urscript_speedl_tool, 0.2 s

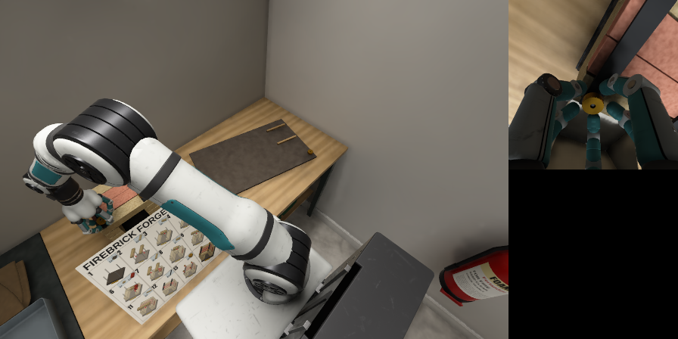R -518 721 336, 1 100 0, 93 0 36, 37, tips 0 -27 147, 25 -9 146, 16 21 147, -15 22 147, -26 -8 146. Base. Camera 899, 0 79 61, 100 0 0

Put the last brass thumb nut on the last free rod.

speedl(in_tool([0.002, 0.002, -0.031, 0.00, 0.00, 0.00]), a=5)
rq_move(196)
set_thumb([0.000, 0.000, 0.000])
set_index([0.000, 0.000, 0.000])
set_middle([0.000, 0.000, 0.000])
set_ring([0.000, 0.000, 0.000])
set_little([0.000, 0.000, 0.000])
set_base([0.000, 0.000, 0.00])
